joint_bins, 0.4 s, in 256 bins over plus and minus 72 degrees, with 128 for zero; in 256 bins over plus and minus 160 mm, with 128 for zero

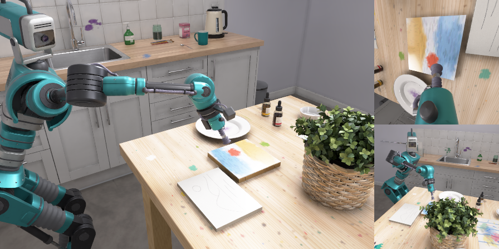R joints -2 119 10 63 -68 57 60, 501 -568 60, 34 -30 -89, -92 -30 -25, 40. Torso joints 366. Camera 52 -1148 502, 43 78 -47, 87 -49 -2

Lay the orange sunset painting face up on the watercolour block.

110 131 135 111 145 141 114 0 128
